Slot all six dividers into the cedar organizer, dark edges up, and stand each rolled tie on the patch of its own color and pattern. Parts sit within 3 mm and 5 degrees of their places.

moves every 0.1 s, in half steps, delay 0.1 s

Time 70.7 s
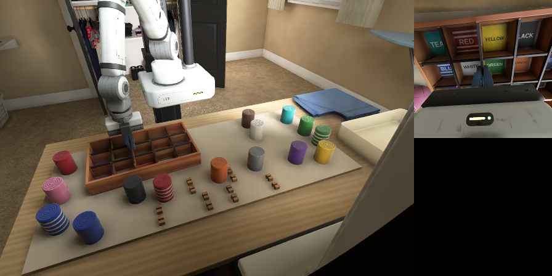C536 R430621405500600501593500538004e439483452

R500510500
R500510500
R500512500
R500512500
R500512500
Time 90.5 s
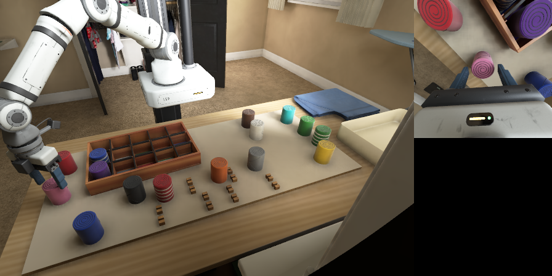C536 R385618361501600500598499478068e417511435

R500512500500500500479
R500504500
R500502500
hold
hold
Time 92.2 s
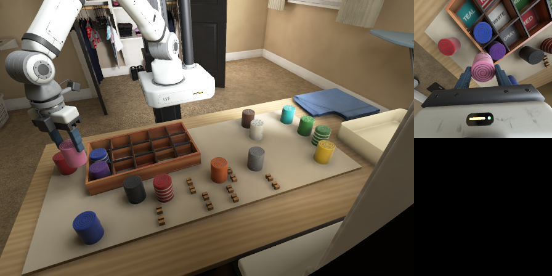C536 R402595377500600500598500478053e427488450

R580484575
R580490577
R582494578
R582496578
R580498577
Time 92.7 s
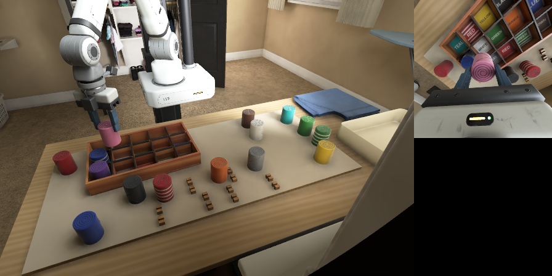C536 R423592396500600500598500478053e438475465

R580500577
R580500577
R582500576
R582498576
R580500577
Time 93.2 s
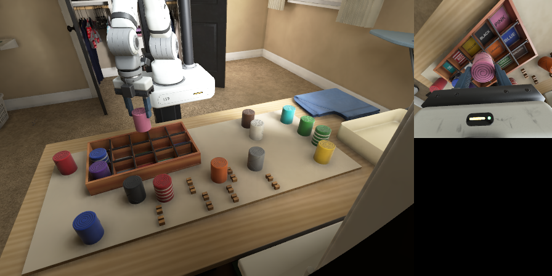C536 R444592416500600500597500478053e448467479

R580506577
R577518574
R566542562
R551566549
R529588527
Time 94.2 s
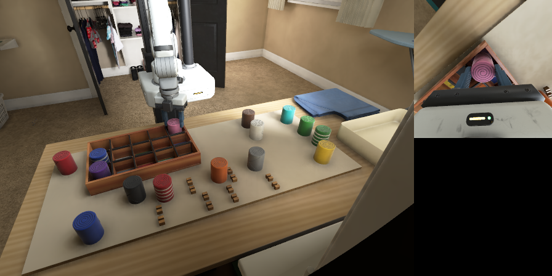C536 R465618435501600501597500478053e459472469

hold
hold
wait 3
R500500500500500500515
hold
hold
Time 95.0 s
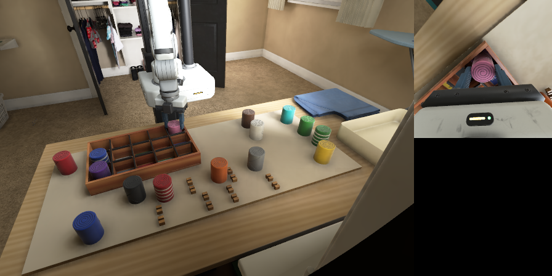C536 R465619435501600501597500478054e459473467

R500496500
R500476500
R504452501
R523428506
R549418512
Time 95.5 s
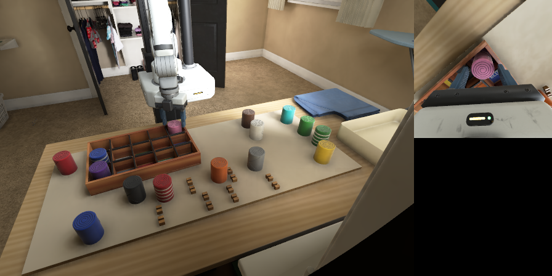C536 R465615435501600501597500478068e459471472

R578430520
R599452525
R611474527
R615488528
R614496530
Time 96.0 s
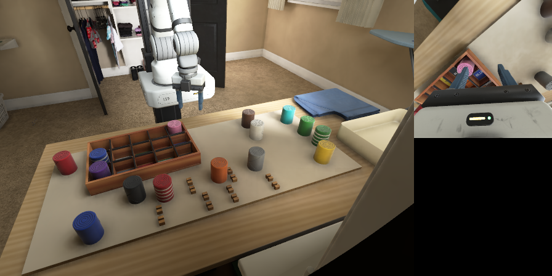C536 R485600440500600500598500478068e463465489

R614500530
R616500530
R617502528
R617502528
R617502528
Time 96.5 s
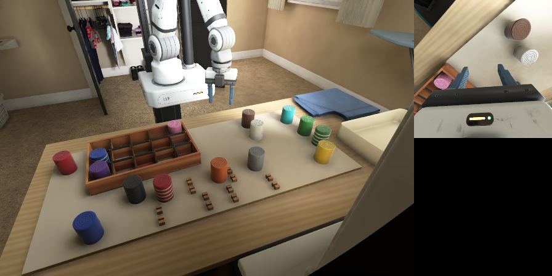C536 R515599447500600500598500478068e475467489

R619502529
R616502530
R617504528
R617502528
R617504528
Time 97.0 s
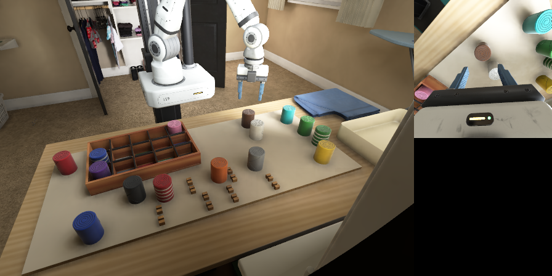C536 R544599454500600500598500478068e491473489

R617504528
R614512530
R613520529
R605536527
R592550522
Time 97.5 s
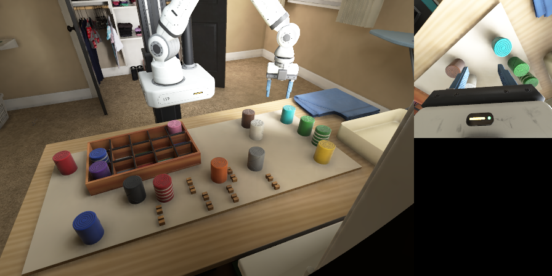C536 R574601462500600501597500478068e508483490

R560558516
R529554508
R508532501
hold
R500500500
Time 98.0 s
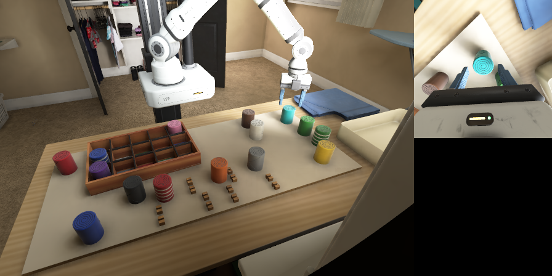C536 R587613465500600501598500478068e521494490

hold
hold
hold
R500514500
R500528500
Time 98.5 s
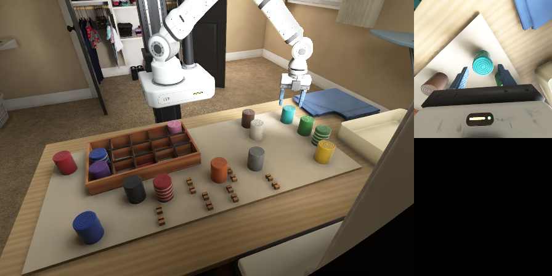C536 R587613465500600501598500478068e521494490

R500534500
R500528500
R498520499
R500512500500500500478
R500506500
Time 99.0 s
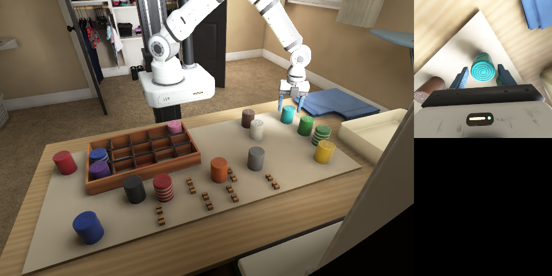C536 R587620465500600501598500478068e524497489

hold
R500502500
hold
hold
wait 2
R500478500500500500490
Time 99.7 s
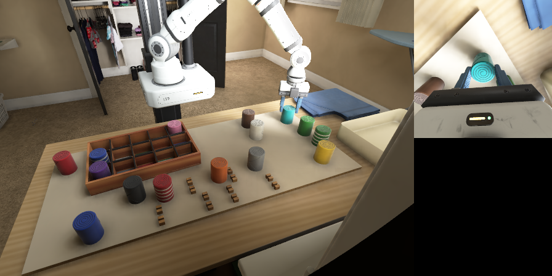C536 R587621465500600501598500478053e524498488

R498454499
R485422495
R467408491
R444408484
R423424477
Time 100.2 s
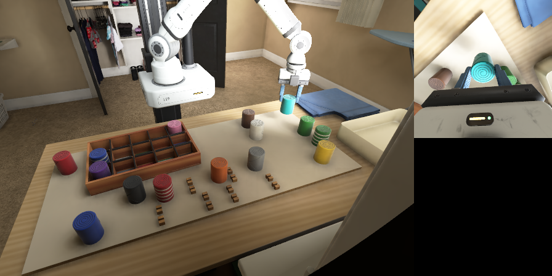C536 R583605464501600501597499478053e517490490

R406442471
R399456468
R395468467
R393476466
R391484466
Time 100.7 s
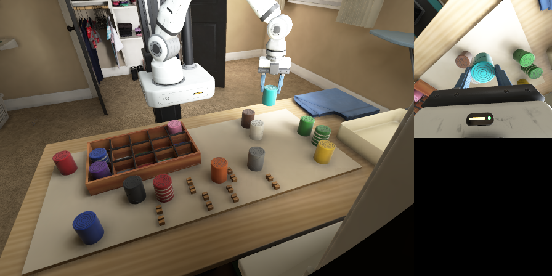C536 R559592456501600501597499478053e497476491

R391488466
R391494468
R391496466
R389498465
R389500465
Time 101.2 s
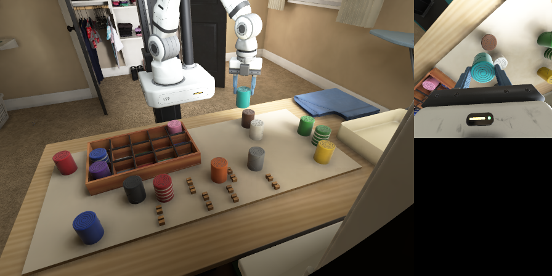C536 R531590448501600501598499478053e480468491

R391500466
R391500466
R391500466
R389500465
R389498465
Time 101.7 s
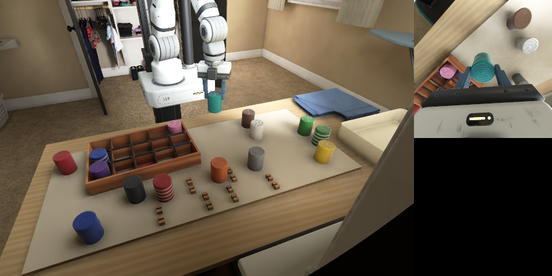C536 R503590440501600501598499478053e467465492

R391498466
R391500466
R392500464
R390500463
R390500463
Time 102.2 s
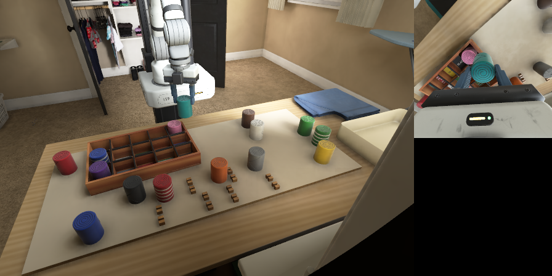C536 R475590432501600501598499478053e458463492

R390500463
R390500463
R390500463
R390500463
R390500463
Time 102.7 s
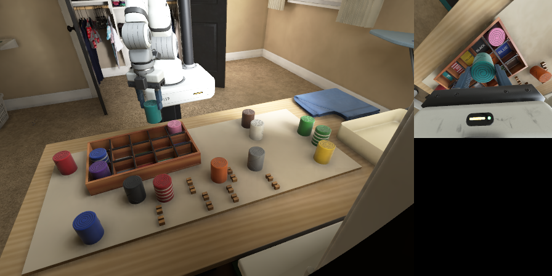C536 R447590423501600501597499478053e450464488

R390500463
R388502463
R388504463
R390512463
R394524465
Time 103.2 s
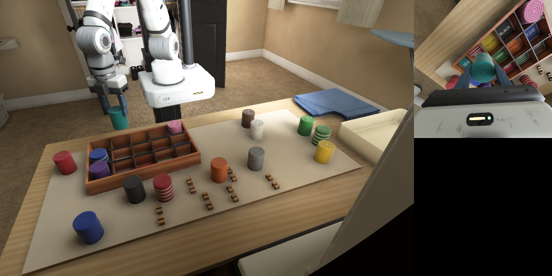C536 R419591415501600501597499478053e440468480

R404546466
R419568471
R451590482
R479598493
R496588499
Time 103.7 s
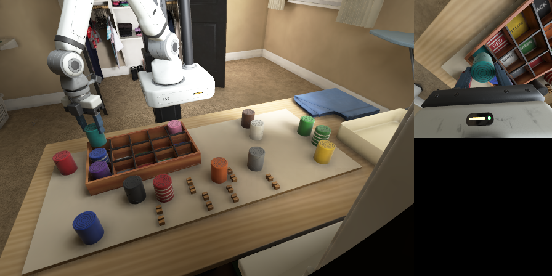C536 R399607409501600501598499478053e427477466

R501568498
R501540498
R503520499
hold
hold
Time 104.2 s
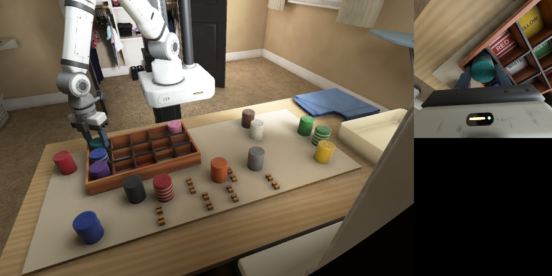C536 R399619409500600501597500478053e423484457

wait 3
R500500500500500500515
hold
hold
R500496500
R498476499
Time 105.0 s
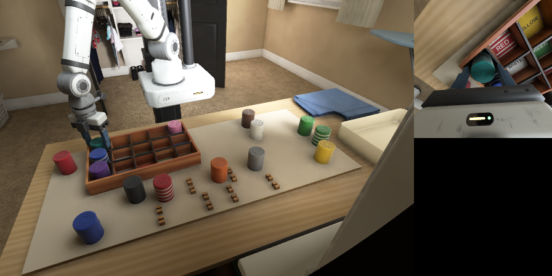C536 R399619409500600501598500478068e423484457

R495452496
R478428484
R458420469
R432438452
R417470441
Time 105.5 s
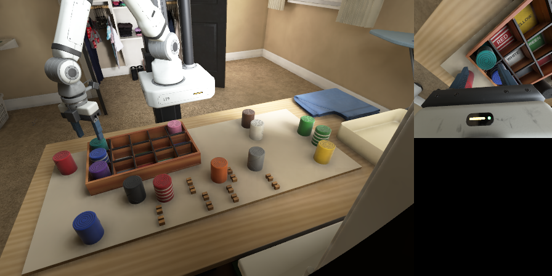C536 R395606406500600500598500478068e424480462

R413512437
R422540442
R449552464
R474550483
R493532496
